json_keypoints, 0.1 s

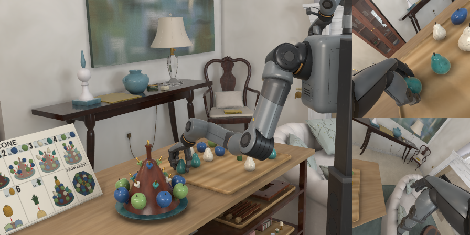R 544 -65 505, 0 0 -100, 100 0 0, 96, tips 17 -13 122, 29 106 123, 6 107 125, -18 107 121. L 373 561 34, 1 0 -100, -72 -69 -1, 43, tips 17 -14 124, 26 -74 125, 6 -73 125, -13 -40 66. Base. Camera -1316 632 645, 97 -3 -23, -4 -100 -4
{"right": {"points": [544.2, -65.0, 625.2, 486.1, -64.9, 505.3, 602.1, -64.9, 505.2], "thumb": [16.8, -12.7, 121.9], "index": [29.1, 106.0, 123.5], "middle": [5.6, 107.0, 124.6], "ring": [-18.0, 106.8, 121.1]}, "left": {"points": [372.0, 561.3, 153.7, 350.6, 539.5, 33.4, 395.9, 583.1, 33.9], "thumb": [16.7, -14.4, 123.8], "index": [26.0, -74.4, 124.8], "middle": [5.6, -73.2, 124.9], "ring": [-13.1, -39.9, 66.1]}, "base": [0.0, 0.0, 0.000]}

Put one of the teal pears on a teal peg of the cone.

{"right": {"points": [544.3, -64.8, 625.2, 486.2, -64.7, 505.3, 602.2, -64.7, 505.2]}, "left": {"points": [372.0, 561.4, 153.2, 356.8, 545.6, 33.1, 389.6, 577.2, 33.4], "thumb": [17.7, -32.4, 120.7], "index": [26.0, -67.2, 122.9], "middle": [5.6, -68.1, 122.8], "ring": [-13.1, -40.3, 63.6]}, "base": [-0.3, 0.0, 0.000]}
